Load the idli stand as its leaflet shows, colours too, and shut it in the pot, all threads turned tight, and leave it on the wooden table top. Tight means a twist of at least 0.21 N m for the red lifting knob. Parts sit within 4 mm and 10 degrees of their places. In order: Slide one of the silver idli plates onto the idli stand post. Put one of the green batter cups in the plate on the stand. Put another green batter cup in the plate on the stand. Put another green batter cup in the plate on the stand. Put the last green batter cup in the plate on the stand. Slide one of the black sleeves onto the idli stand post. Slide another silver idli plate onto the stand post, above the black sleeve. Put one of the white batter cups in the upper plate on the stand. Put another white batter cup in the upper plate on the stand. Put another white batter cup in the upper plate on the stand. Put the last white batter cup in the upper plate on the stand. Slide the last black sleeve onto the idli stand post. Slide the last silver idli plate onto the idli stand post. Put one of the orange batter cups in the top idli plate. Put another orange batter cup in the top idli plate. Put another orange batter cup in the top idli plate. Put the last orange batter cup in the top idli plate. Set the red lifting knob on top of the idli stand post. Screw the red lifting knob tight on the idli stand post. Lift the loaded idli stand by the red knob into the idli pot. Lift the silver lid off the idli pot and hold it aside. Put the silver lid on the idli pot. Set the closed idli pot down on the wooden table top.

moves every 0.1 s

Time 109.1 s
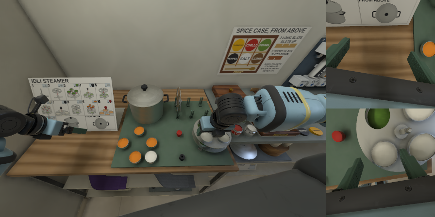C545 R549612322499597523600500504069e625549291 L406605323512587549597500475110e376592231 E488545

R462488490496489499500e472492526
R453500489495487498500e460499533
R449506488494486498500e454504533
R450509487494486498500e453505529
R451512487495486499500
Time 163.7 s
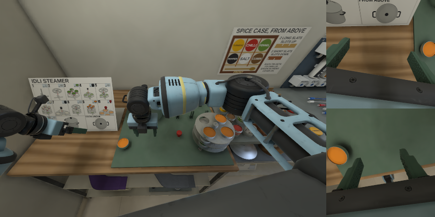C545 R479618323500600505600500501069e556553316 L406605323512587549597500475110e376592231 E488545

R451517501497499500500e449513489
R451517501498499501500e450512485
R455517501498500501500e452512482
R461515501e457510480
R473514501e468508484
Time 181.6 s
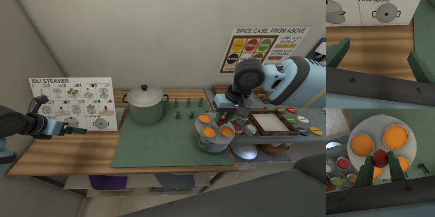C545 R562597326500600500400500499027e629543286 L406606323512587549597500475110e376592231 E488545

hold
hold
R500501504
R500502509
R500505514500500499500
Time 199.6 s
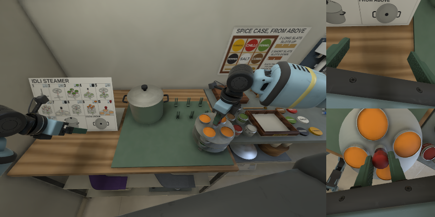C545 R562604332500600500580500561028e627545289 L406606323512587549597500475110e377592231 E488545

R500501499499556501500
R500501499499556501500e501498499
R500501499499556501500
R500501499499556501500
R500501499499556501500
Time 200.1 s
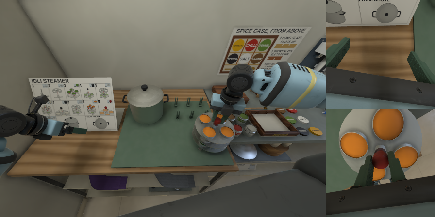C545 R563604332500600500592500462028e627545289 L406606323512587549597500475110e377592231 E488545

R500501499499556501500e501499499
R500501499500556501500
R500501499500556501500
R500501499500555501500
R500501500500556501500e501499499
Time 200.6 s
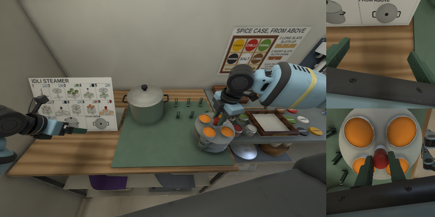C545 R563604332500600500524500403028e627546289 L406606323512587549597500475110e377592231 E488545

R500501500500552501500
R500501500500533500500
R500501500500512500500
hold
hold
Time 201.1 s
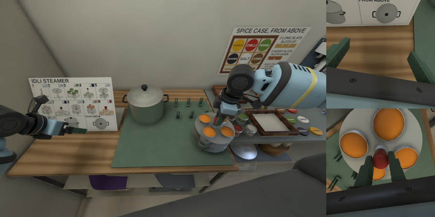C545 R563604332500600500473500404028e627545289 L406605323512587549597500475110e376592231 E488545

R500501500500499500512
hold
hold
hold
R500499500500496500500
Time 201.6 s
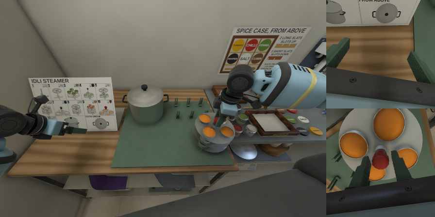C545 R563604332500600500475500403040e627545289 L406605323512587549597500475110e376592231 E488545

R500499500500477500500
R500500500500456501500
R500501500500446501500e500498500
R500500500500445500500
R500499500501444500500
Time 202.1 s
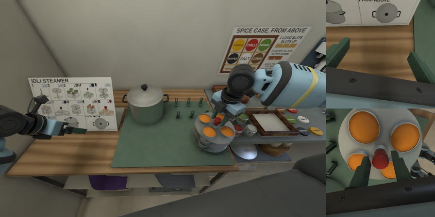C545 R563603331500600500556500417040e627545288 L406605323512587549597500475110e376592231 E488545

R500500500501444500500
R500500500500444500500e500498500
R500500500500444500500
R500500500500444500500
R500501499500444500500
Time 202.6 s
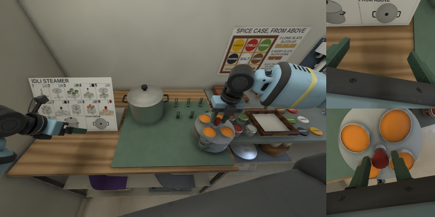C545 R563604331500600500600500497040e627545289 L406605323512587549597500475110e376592231 E488545

R500500500501444500500e500498500
R500500500501444500500
R500499500500444500500
R500500500500444500500
R500500500500444500500e499498501
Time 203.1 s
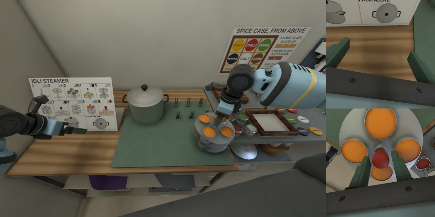C545 R563604331500600500544500590040e627545289 L406605323512587549597500475110e376592231 E488545

R500500500500444500500
R500499500501444500500
R500500500501444500500
R500500500500445500500e499498501
R500500500500445500500
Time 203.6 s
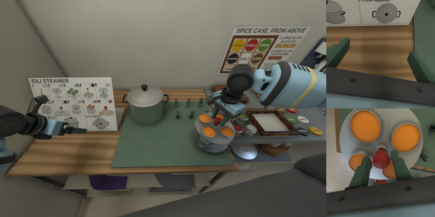C545 R563603331500600500453501589040e627545289 L406605323512587549597500475110e376592231 E488545

R500500500501444500500
R500501500501444500500e501499499
R500500500500444500500
R500499500500444500500
R500500500500444500500
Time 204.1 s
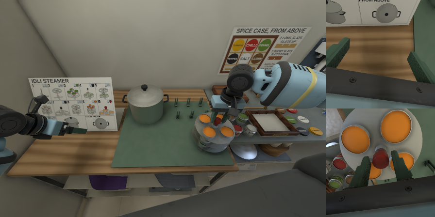C545 R563603331500600500400500505040e627545289 L406605323512587549597500475110e376592231 E488545

R500500500500444500500e500498500
R500500500500444500500
R500500501501447501500
R500500500500467501500
hold
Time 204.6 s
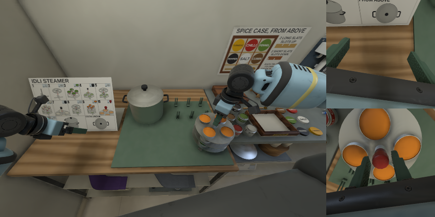C545 R562603331500600500436500423040e627545289 L406605323512587549597500475110e376592231 E488545

R500500500
hold
R500500500500500500460
R500501500
hold
hold
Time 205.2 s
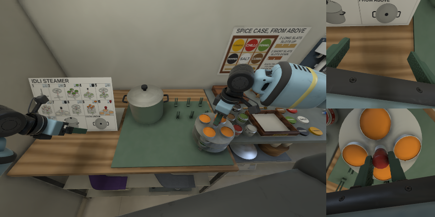C545 R563603332500600500436500423028e627545289 L406605323512587549597500475110e376592231 E488545

hold
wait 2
R500501500500523500500
R500501500500547500500e500498500
R500501500500556499500
R500501500499556499500
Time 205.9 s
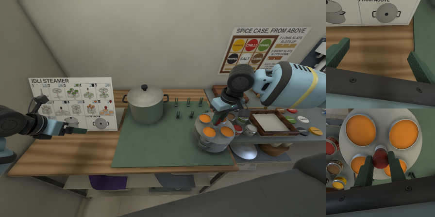C545 R563603332500600501406500467028e627545289 L406605323512587549597500475110e377592231 E488545

R500501500499556500500
R500501500499556500500e499498501
R500501500499556500500
R500501500499556500500
R501501500499556500500
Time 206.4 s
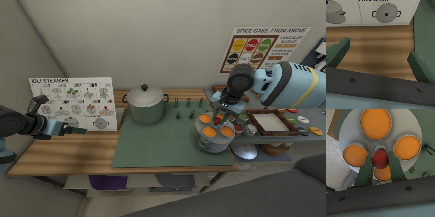C545 R562603331500600500431500573028e627545289 L406605323512587549597500475110e376592231 E488545

R501502500499556500500e500499500
R501502500499556500500
R501502500499557500500
R501502500499556500500
R501502499498556500500e499499501
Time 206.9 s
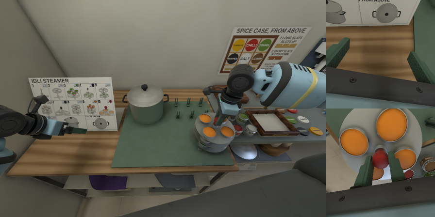C545 R563603332500600501528499596028e627545289 L406605323512587549597500475110e377592231 E488545

R501502499498556500500
R500502499498557500500
R500502499498557501500
R500502499498556501500e501499499
R500502499498556501500
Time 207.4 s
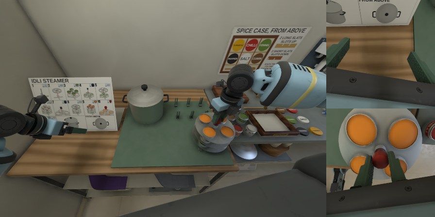C545 R563603332501600501597499523028e627545289 L406605323512586549597500475110e377592231 E488545

R500502499499556501500
R500502499499556502500
R500502499499556502500e502499498
R500502499500555502500
R500502499500556501500
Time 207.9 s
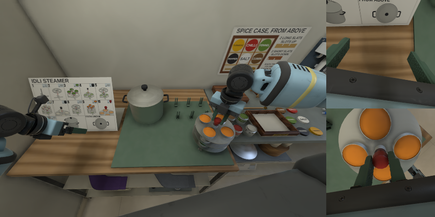C545 R563603332501600500569499428028e627545289 L406605323512587549597500475110e377592231 E488545

R500502499500556501500
R500502500500556501500e502500498
R500502500500556501500
R500502500500552501500
R500502500500533501500
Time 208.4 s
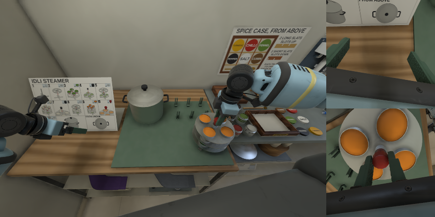C545 R563604332500600500479500402028e627545289 L406605323512587549597500475110e377592231 E488545

hold
R500502500500502500500
hold
hold
R500502500500500500512 L500500500500500500460
L500500500500500500460
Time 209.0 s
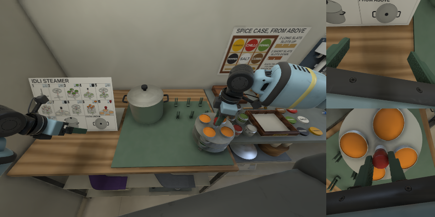C545 R563604332500600500473500404030e627546289 L406605323512587549597500475106e376592231 E488545

L500500500500500500460
L500500500500500500468
hold
hold
R500500500501496500500 L501500501
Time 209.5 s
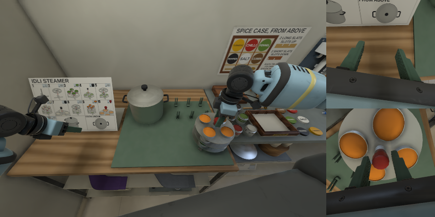C545 R563604332500600500474500404040e627546289 L406605323512587549597500475060e376592231 E488545

R500500500501476500500e500497500 L505497504
R500500500500456500500 L511494508
R500499500500446500500 L520488515
R500500500500445500500 L529482522
R500500500500444500500e500498500 L536479527
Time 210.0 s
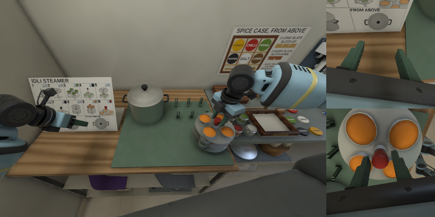C545 R563604331500600500547500412040e627545288 L414600329512586549597500475060e381591242 E488545

R500500500500444500500 L539478528
R500500500500444501500 L540476528
R500501500500444500500 L540476529
R501500500501444500500e500498500 L540476530500500500500
R500500500500444500500 L539477529
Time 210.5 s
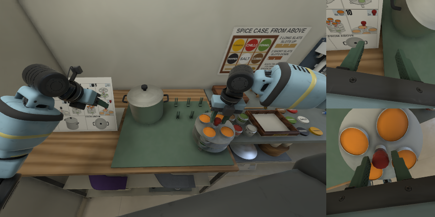C545 R562604331500600500599500485040e627545289 L433589343512587549597500475060e396585265 E488545

R500499500500444500500 L539476529
R500500500500445500500 L539477529
R500500500500444500500e500498500 L540480529
R500500500500444500500 L541483531
R500499500501444501500 L540492534
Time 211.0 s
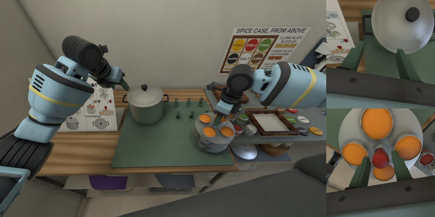C545 R563604331500600500562500578040e627545289 L454577359512587548597500475060e415572282 E488545

R500501500500445500500e500499500 L538503535
R500500500500444500500 L534511534
R500499500501444500500 L529514530
R500501500501444500500 L520513522
R500500500500445500500e501498500 L512507514
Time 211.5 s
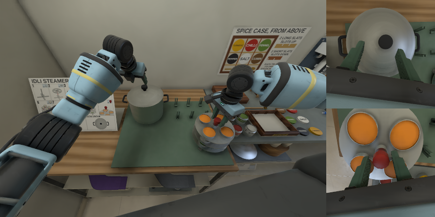C545 R562604332500600500454500589040e627546289 L474581378512587548597500475060e434563288 E488545

R500500500500445500500 L505504507
R499499500501444500500 L501502502500500500500
R500499500501444500500
R500500500500444500500e500498500
R500500500500444500500
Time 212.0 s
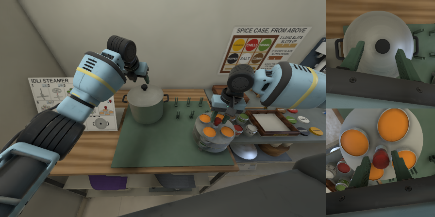C545 R563603331500600500400500506040e627545289 L475581379512587548597500475060e436562289 E488545

R500500500500448500500
R500500500500467500500
hold
R500500500500498500500
hold
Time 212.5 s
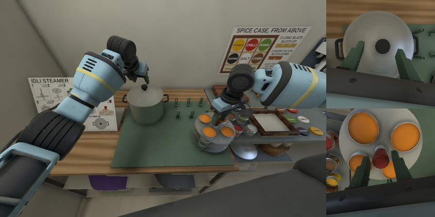C545 R563603331500600500410501457040e627545289 L475581379512587548597500475060e436562289 E488545

hold
R500501500500501500460
hold
R500501500
hold
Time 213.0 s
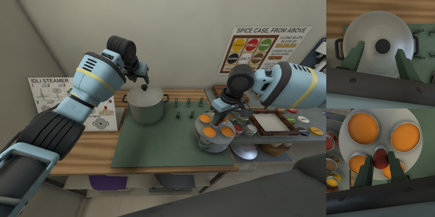C545 R563603331500600500410501457028e627545289 L475581379512587548597500476060e436562289 E488545

hold
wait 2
R500502500500521500500e501498499
R500502500500543500500
R500502500500553500500
R500502500500553500500
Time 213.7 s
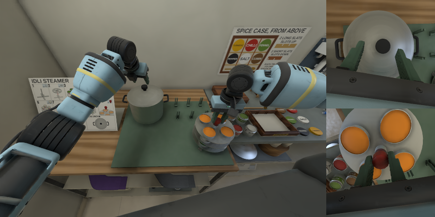C545 R563604332501600500401500516028e627545289 L475582379512587548597500476060e436562289 E488545

R500502500500553500500e500499500
R500502500499554500500
R501502500499553500500
R501502500499552500500
R501502500499553500500e500499500
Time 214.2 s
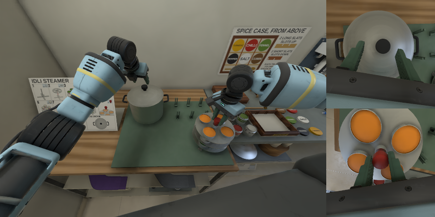C545 R563604332500600500459500591028e627546289 L475582379512587548597500475060e436562289 E488545

R501502500499553500500
R501503500499553500500
R501503500499553500500
R501503499499553500500e500499500
R501503499499553500500
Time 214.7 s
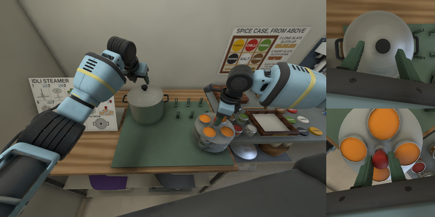C545 R563604332501600500552499585028e627545289 L475582379512587548597500475060e436562289 E488545

R501503499499553501500
R501503499499550501500
R500503499499532501500
hold
hold
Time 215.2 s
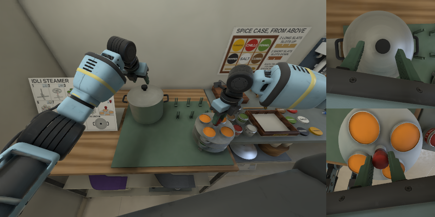C545 R562604332500600501590499544028e627546289 L475582379512587548597500475060e436562289 E488545

hold
R500503499499502501516 L500500500500500500488
hold
hold
hold
R500499500502500501500 L501503501
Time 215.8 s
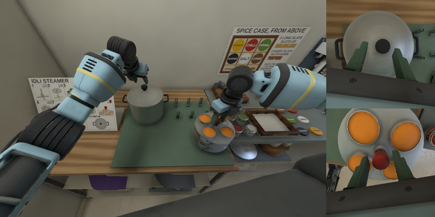C545 R562605331500600500590500543044e627546289 L475582379512587548597500475048e436562289 E488545

R500500501507500503500 L502509502
R500501502513500506500 L505516503
R500501502517500508500 L506522504
R500500502519500509500 L506522504
R499499501520500510500 L503518504
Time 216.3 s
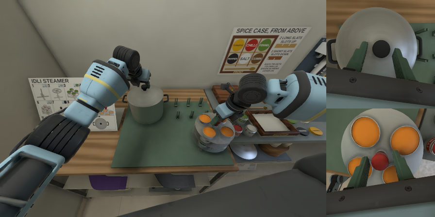C545 R562605332489597524590500543044e635547279 L477590381512587548597500476048e438565288 E488545

R499499501518500509500 L502511504
R499499501515500507500
R500499501510500505500
R500500500
L499501500
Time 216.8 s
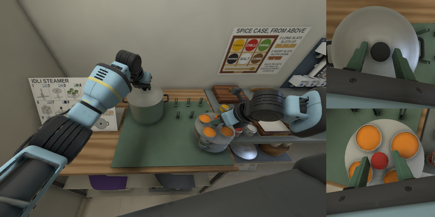C545 R562604333478587545590501543044e640548269 L478593382512587548597500475048e440566288 E488545

hold
hold
R499499501500499500460 L500500500500500500460
R499499502501499499460 L500501501500500500460
R499499501501500499460 L500501501500500500460
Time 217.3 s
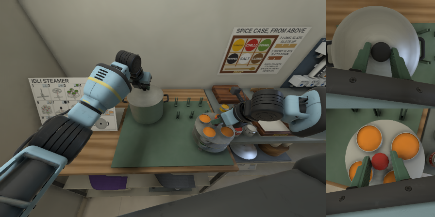C545 R562604333478587545590500544030e640548269 L478593382512587548597500475033e440566288 E488545

R500500500500500500470 L500501500500500500490
L500501500500500500490
L500501500500500500490
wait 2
R500496500 L500494500
R499491501 L500487498
R497482502 L499477488
